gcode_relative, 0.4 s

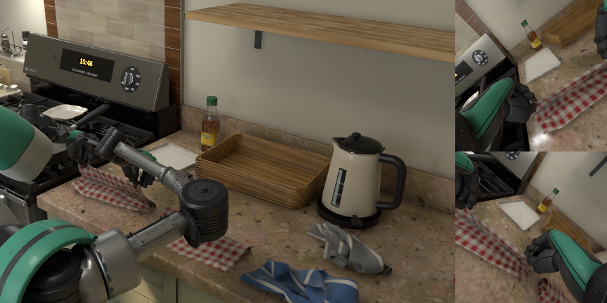R 546 68 999, 15 10 -98, 97 17 17, 0, tips 16 48 121, 25 55 126, 3 52 124, -13 48 121, -28 50 109. L 544 271 994, 17 -7 -98, -98 2 -17, 0, tips 17 -47 121, 23 -59 126, 4 -53 124, -12 -51 122, -28 -53 110. Base. Camera -308 -752 1638, 77 48 -42, 54 -84 4

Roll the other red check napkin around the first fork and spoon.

T1 G91 G1 X-18.1 Y-0.9 Z-7.5 A0.2 B-1.7 C0.0 S0.0
T2 G91 G1 X-15.6 Y-1.3 Z-6.9 A0.1 B-1.5 C-0.8 S0.0
